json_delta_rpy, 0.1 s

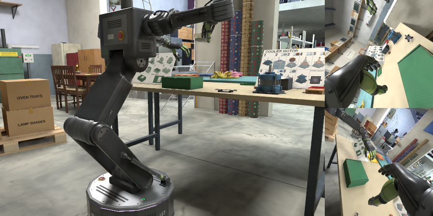R 422 -247 1106, 23 27 -94, 60 71 35, 88, tips 15 -5 124, 21 99 126, 4 98 126, -13 99 122, -28 99 105. L 582 46 998, 44 -28 -85, -12 92 -37, 60, tips 15 -9 124, 21 -84 125, 4 -84 125, -12 -85 122, -28 -87 110. Base. Camera -918 -1080 968, 74 65 -18, 66 -75 -1

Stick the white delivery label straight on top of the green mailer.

{"left": {"position": {"x": -1.6, "y": -5.7, "z": 3.1}, "rotation": {"roll": -5.6, "pitch": 0.9, "yaw": 2.2}}}
